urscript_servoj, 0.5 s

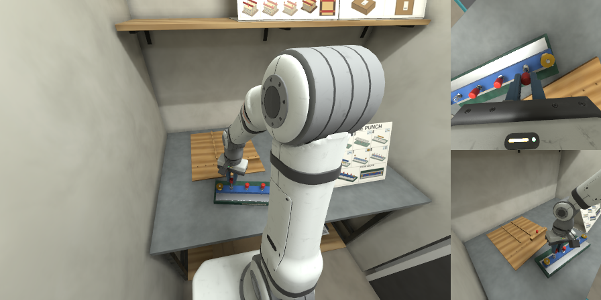R joints -5 10 131 1 40 35, 428 34 128, 0 1 -100, 52 86 1, 17. Torso joints 434. Base. Camera 6 136 692, 73 -13 -67, -17 -98 0
servoj([-0.0838, 0.1685, 2.2806, 0.0208, 0.6947, 0.6100])
rq_move(216)
set_torso([0.434])
set_base([0.000, 0.000, 0.0000])

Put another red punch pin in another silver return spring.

servoj([-0.0832, 0.2228, 2.3053, 0.0243, 0.6135, 0.6053])
rq_move(235)
